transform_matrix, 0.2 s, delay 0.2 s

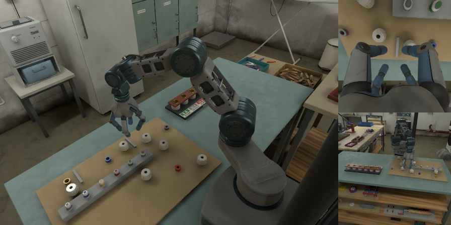R 608 103 105, 0 0 -100, 72 70 0, 57, tips 0 -38 157, 37 0 157, 0 38 157, -38 0 157. Base. Camera -34 474 771, 56 -54 -64, -72 -69 -4
matrix: -0.697 0.717 -0.001 0.608 0.717 0.697 -0.005 0.103 -0.003 -0.004 -1.000 0.105; gripper: 0.057; thumb: 0.000 -0.038 0.157; index: 0.037 0.000 0.157; middle: 0.000 0.038 0.157; ring: -0.038 0.000 0.157
base: 0.000 0.000 0.000

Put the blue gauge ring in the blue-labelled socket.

matrix: -0.698 0.717 0.000 0.603 0.717 0.698 0.000 0.209 0.000 0.000 -1.000 0.100; middle: 0.000 0.039 0.157
